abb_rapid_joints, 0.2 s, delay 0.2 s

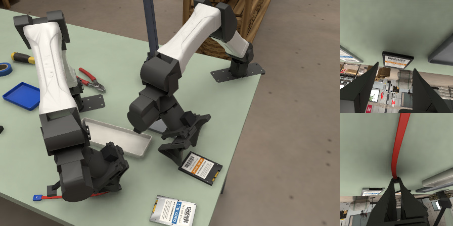R joints 0 25 98 61 54 -95, 418 -234 824, -6 59 -80, -100 -8 1, 13. L joints 55 47 59 77 129 95, 383 -31 837, 49 40 -78, -64 77 0, 75. Camera 864 -235 1488, -68 23 -69, 32 95 0
T_ROB_R: MoveAbsJ [0.0,25.2,97.8,60.9,53.7,-95.3], vmax, fine, tool0;
T_ROB_R: g_MoveTo 12.8;
T_ROB_L: MoveAbsJ [54.8,47.5,59.0,76.9,128.9,95.4], vmax, fine, tool0;
T_ROB_L: g_MoveTo 75.0;

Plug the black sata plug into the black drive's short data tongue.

T_ROB_R: g_MoveTo 2.8;
T_ROB_L: MoveAbsJ [54.8,49.6,58.9,74.6,129.0,95.9], vmax, fine, tool0;
